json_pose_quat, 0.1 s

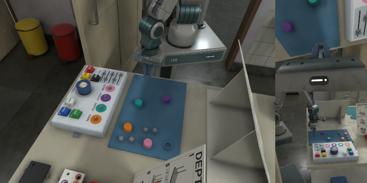R 328 -240 60, 0 0 -100, -54 -84 0, 13. Camera 959 -401 645, -67 12 -73, 17 99 1
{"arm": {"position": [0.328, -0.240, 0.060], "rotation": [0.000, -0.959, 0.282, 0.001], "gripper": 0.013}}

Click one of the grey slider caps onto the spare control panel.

{"arm": {"position": [0.311, -0.288, 0.073], "rotation": [0.000, -0.969, 0.248, 0.001], "gripper": 0.000}}
